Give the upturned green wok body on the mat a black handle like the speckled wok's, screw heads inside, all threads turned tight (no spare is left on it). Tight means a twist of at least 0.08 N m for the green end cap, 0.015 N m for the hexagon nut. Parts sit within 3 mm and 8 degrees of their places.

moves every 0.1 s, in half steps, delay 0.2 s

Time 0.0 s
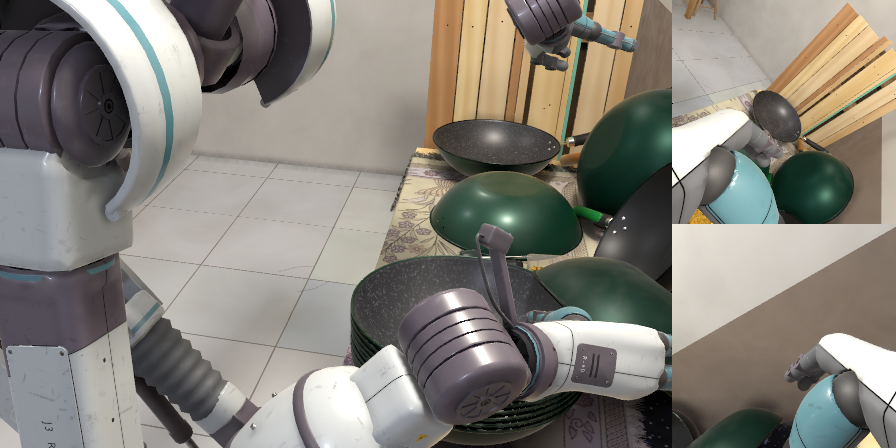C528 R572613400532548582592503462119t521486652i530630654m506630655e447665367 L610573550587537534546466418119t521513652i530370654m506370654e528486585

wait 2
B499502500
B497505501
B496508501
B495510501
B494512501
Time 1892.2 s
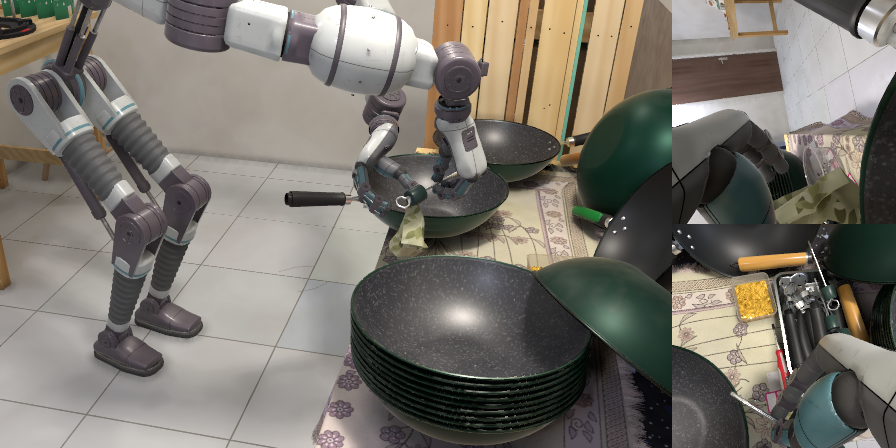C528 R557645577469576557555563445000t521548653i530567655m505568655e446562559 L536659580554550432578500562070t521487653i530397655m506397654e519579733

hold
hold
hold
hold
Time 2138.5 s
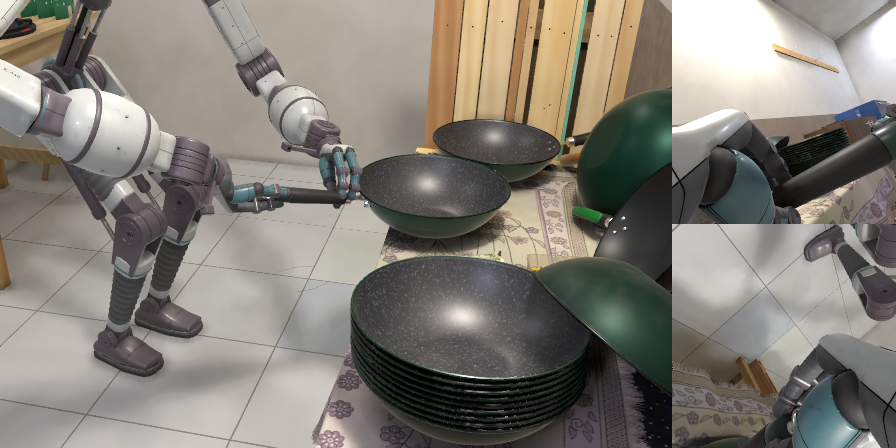C528 R472669605593518533463566566026t521528654i530572655m506576655e348577527 L507675618510561422460575554023t522463653i529420655m506419654e448648777

R500498502557512519500t501511498i500493498m500495498
R500498502561512520500t501512498
R502498502564512522500i500492498m500494498e499542516
R502498502566512522500
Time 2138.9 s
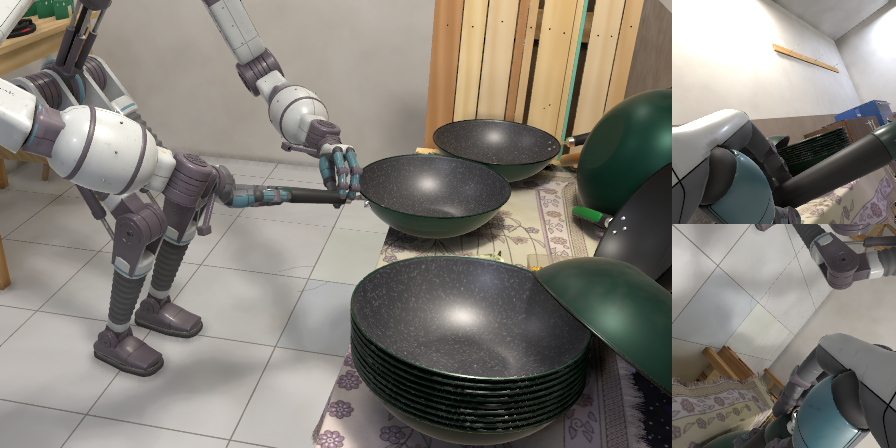C528 R472669605593519533463532587025t521528654i530572655m506576655e344587531 L507675618510561422460575554023t522462653i529420655m506419654e448648777

R502498502566512522500
R500500502566512524500
R502500502564514524500
R502500502564514522500
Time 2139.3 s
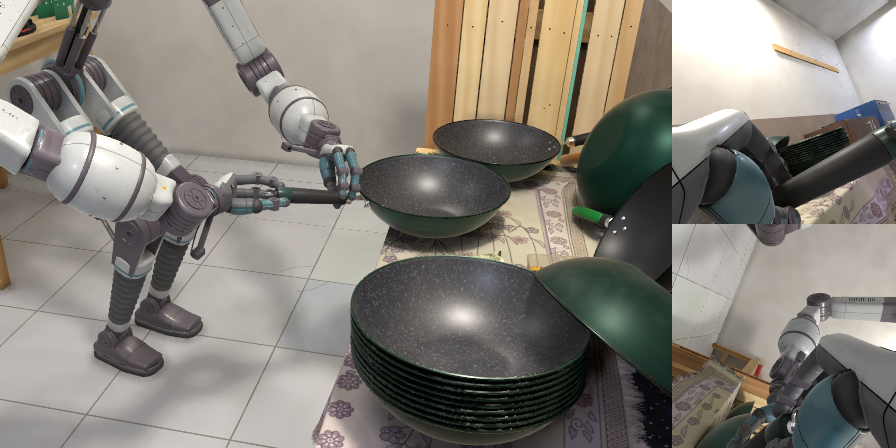C528 R472668605592518533470481593025t521528654i530572655m506576655e344596535 L507675618510561422460575554023t522462653i529419655m506419654e448648777

R500500502564512522500
R500500502566512522500e501540524
R500500502566514524500
R501500504564514524500
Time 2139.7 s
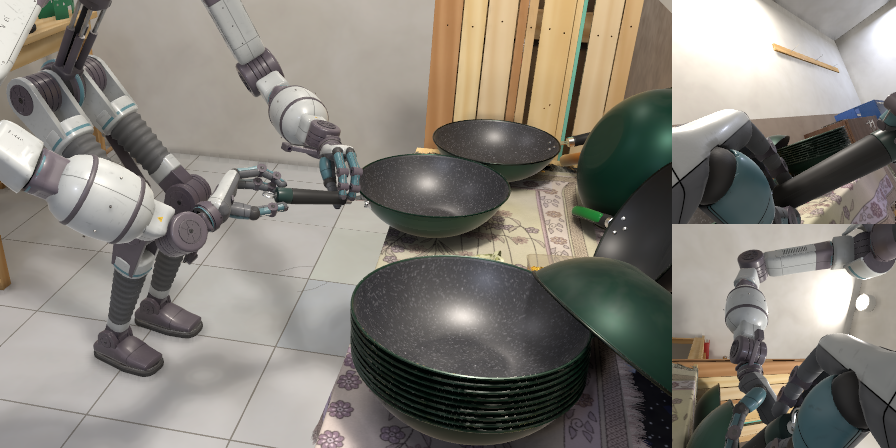C528 R472668605592518533486436575025t521528654i530572655m506576655e344604540 L507675618510562422460575554023t522462653i529419655m506419654e448648777

R501502504564512522500
R501502504564512522500
R503500504566512524500
R501500504566514524500e484528524
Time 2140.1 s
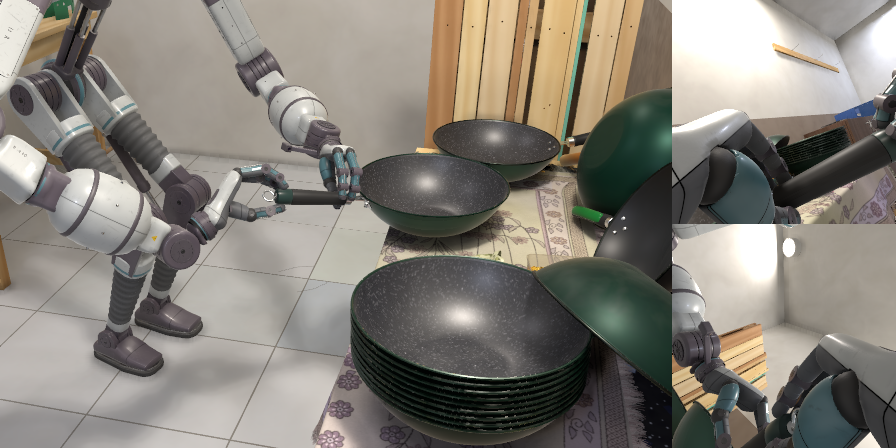C528 R472668605593518533507405531025t521528654i530572655m506576655e341612545 L507675618510562422460574554023t522462653i529419655m506419654e448648777

R501500504564514524500
R501502504564512524500
R501500504566512524500t503512498
R501502504566512524500
